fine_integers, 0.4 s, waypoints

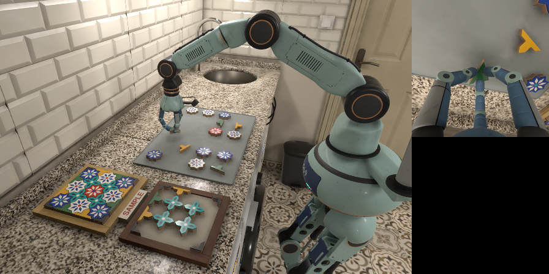R 606 -189 51, 0 0 -100, 53 85 0, 16, tips 0 -16 146, 14 8 146, -15 8 146. Base. Camera 485 795 596, -1 -86 -51, -100 0 3
60574,-18854,5075,-8674,-30181,63,1605,0,-1560,14556,1386,758,14594,-1473,781,14558,0,0,0

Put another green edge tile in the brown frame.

55817,-3915,6883,-7022,-30635,109,133,0,-867,14285,374,246,14090,-570,312,14083,-7,13,0
